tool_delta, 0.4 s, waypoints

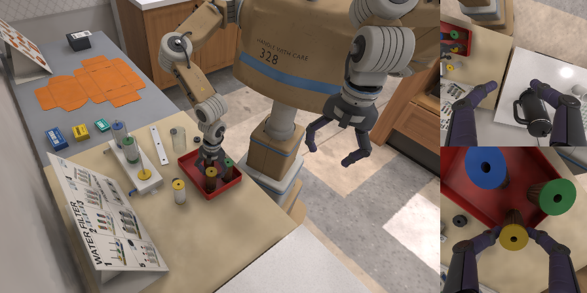R -3 800 624, 0 100 0, 97 0 -24, 35, tips 0 -26 145, 0 26 146. L 249 425 393, 0 100 0, 83 0 -56, 54, tips 0 35 146, 0 -35 147. Base. Camera 888, 3 72 69, 100 -4 0

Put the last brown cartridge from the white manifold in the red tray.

R500500500500499499513t500492500i500507500 L500500500500500500501t500500500i500500500 B500500500
